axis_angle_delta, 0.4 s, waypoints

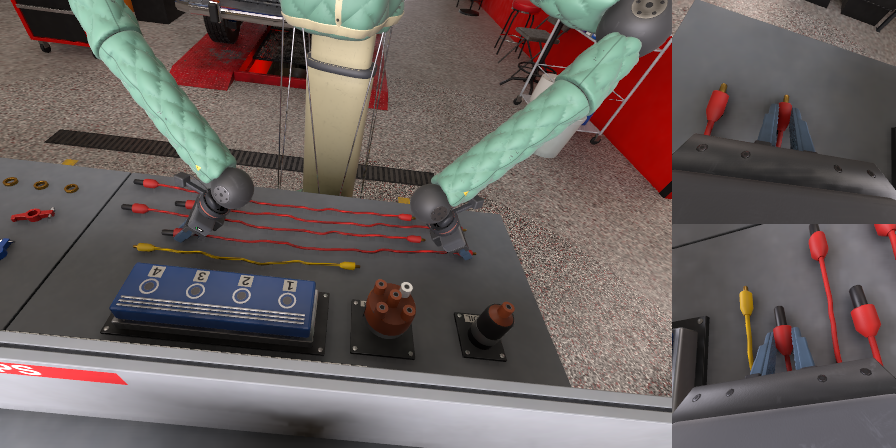R 791 -131 16, 19 -64 -74, -96 -28 0, 22. L 595 552 16, -19 65 -74, 96 28 0, 16. Base. Camera 1222 322 642, -68 -13 -72, -28 96 10

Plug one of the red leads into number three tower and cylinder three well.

right position: 0.4 0.3 2.1; rotation: 0.98 0.21 0.03 0.4; gripper: 0.0
left position: 0.8 -0.2 1.8; rotation: -0.92 -0.38 0.10 0.7; gripper: 0.0
base: 0.0 0.0 0.0
